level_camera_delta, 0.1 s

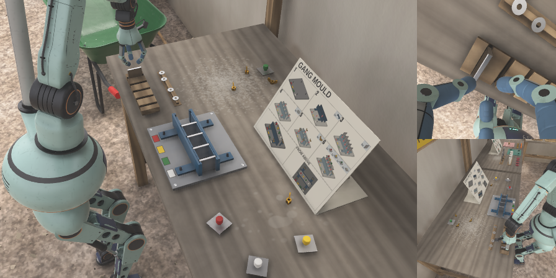R -299 965 1419, 0 100 -1, 39 -1 -92, 29, tips 0 -23 147, 19 12 146, -19 11 146. Base. Camera 1076, 0 70 71, 100 0 0

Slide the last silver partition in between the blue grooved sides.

R496510506501500501501t500500500i500500500m500500500 B500500500
